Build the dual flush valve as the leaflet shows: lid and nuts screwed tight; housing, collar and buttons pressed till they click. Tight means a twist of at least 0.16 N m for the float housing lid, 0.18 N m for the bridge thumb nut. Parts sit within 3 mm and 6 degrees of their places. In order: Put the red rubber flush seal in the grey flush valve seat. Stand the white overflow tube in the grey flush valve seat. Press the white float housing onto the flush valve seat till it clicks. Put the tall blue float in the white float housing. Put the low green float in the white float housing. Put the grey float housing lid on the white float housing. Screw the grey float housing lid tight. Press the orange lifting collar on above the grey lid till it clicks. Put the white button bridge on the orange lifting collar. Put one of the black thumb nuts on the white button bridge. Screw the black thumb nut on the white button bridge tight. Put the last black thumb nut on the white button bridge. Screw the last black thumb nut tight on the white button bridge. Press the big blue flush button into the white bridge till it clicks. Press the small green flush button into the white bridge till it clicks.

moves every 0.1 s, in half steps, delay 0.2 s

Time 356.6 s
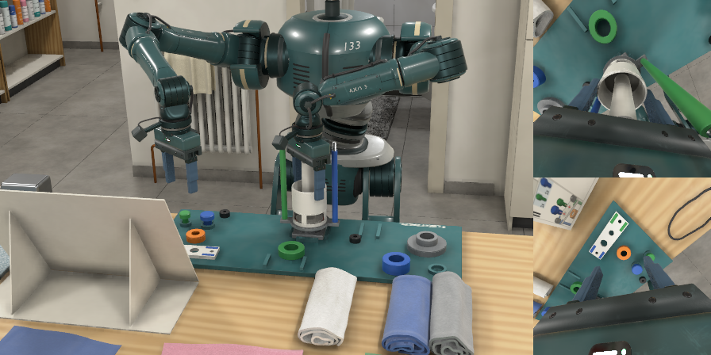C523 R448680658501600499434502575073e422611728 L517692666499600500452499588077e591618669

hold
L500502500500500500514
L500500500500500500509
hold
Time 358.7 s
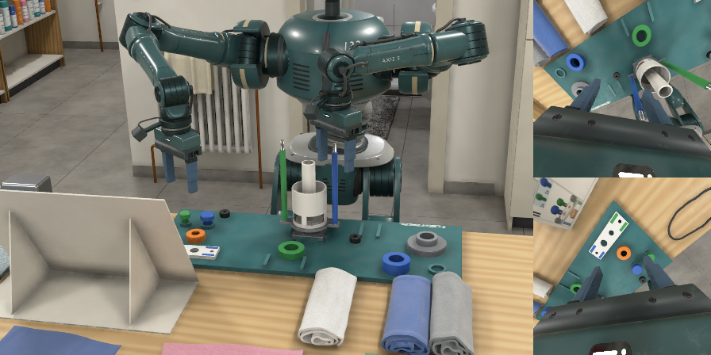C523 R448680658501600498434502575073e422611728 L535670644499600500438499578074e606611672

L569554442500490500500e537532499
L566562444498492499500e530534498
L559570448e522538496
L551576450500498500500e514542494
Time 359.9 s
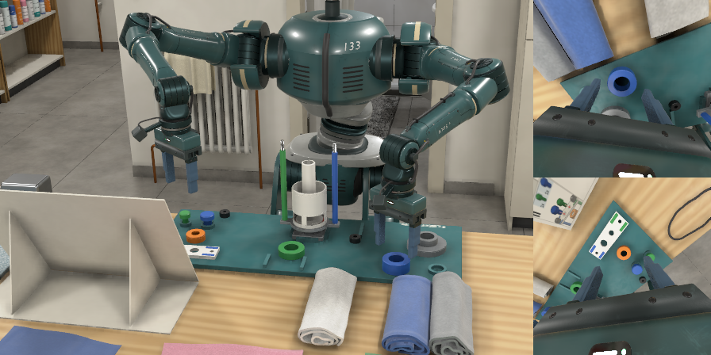C523 R448680658501600499434502575073e422611728 L560706621499600500431499573074e614631670

L501510503
L501522503
L501530503
L500528500
L500520500
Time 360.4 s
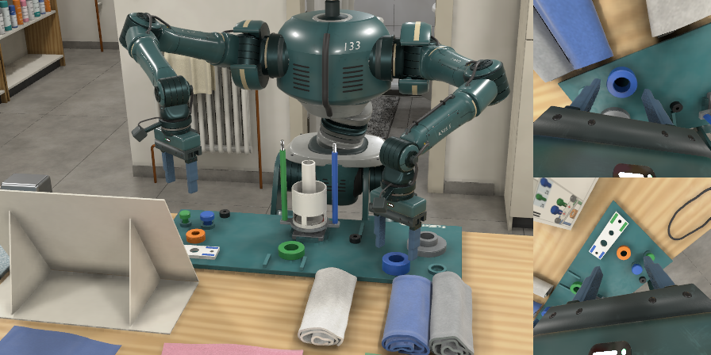C523 R448680658501600499434502575073e422611728 L560709622499600500431499573074e614633670

L500510500
hold
hold
L500500500500500500460
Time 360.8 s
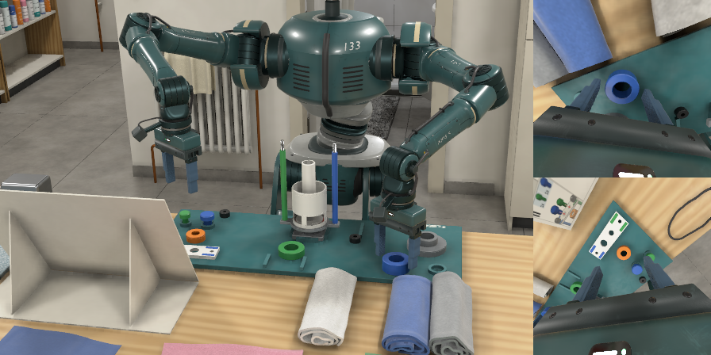C523 R448680658501600499434502575073e422611728 L560713622499600500431499573074e614634669

L500500500500500500460
L500500500500500500460
L500500500500500500460
L500500500500500500490
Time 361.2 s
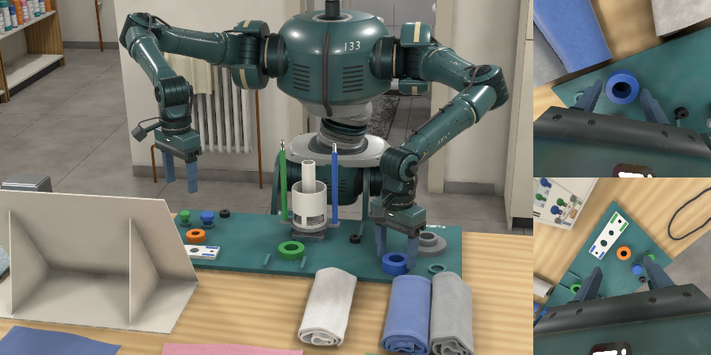C523 R448680658501600499434502575073e422611728 L560713622499600500431499573058e614634669

L500500500500500500490
L500498500500500500490
L500488500
L500474500
L500460500e502478501
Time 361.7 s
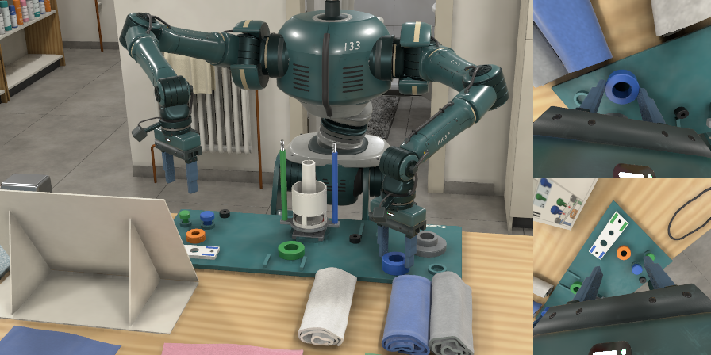C523 R448680658501600499434502575073e422611728 L560712622499600500431499573056e614634669

L500452500e503468504
L500454500e503472504
L500464500e503482504
L500480500e500494500
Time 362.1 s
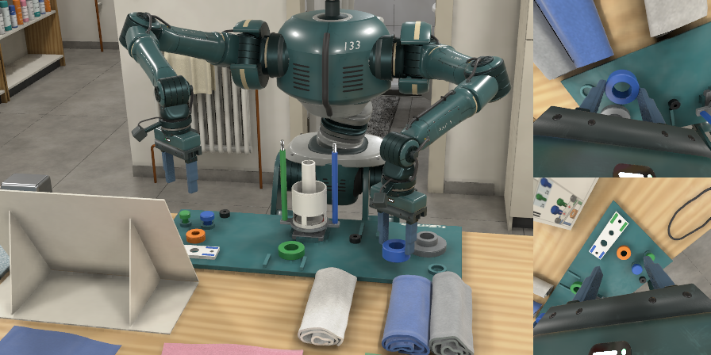C523 R448680658501600499434502575073e422611728 L560704622499600500431499572056e615630670

hold
hold
hold
L498480504
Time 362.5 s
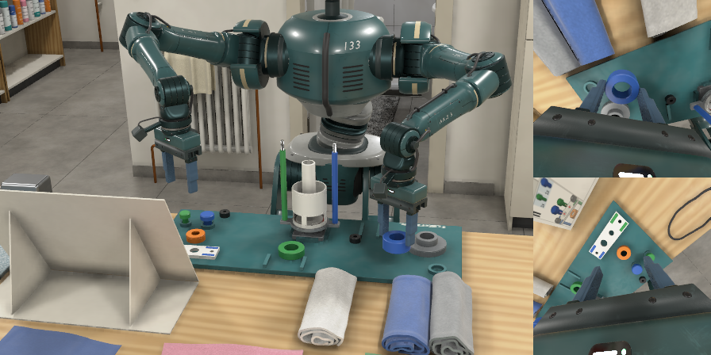C523 R448680658501600499434502575073e422611728 L560700621499600500431499573056e615628670

L494456508
L483430520
L469418533500502500500
L451416542500506500500e484454505
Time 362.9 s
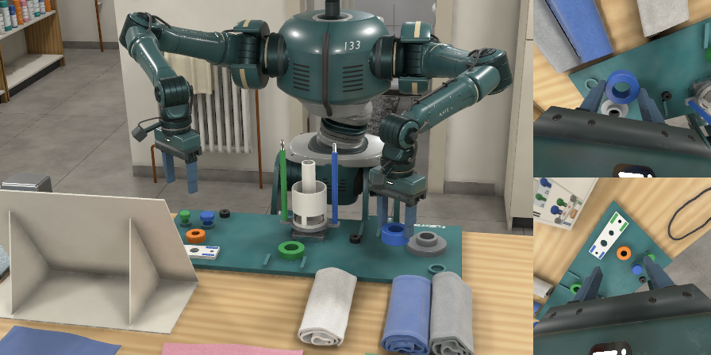C523 R448680658501600499434502575073e422611728 L558692624499600500431499573056e616624671

L435424545502510501500e468458501
L422434545503514499500e453460500
L416442544501518498500
L411450544500520500500
